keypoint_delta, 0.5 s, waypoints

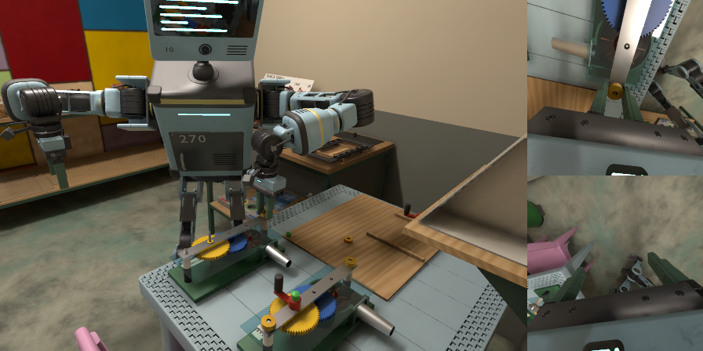R -559 377 823, 0 100 -1, -65 1 76, 110. L 15 472 818, 0 100 1, -68 0 73, 25. Base. Camera 1308, 1 40 92, 100 -2 0

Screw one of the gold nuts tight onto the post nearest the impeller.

R500500500 L500500499489500504510500497 B500500500
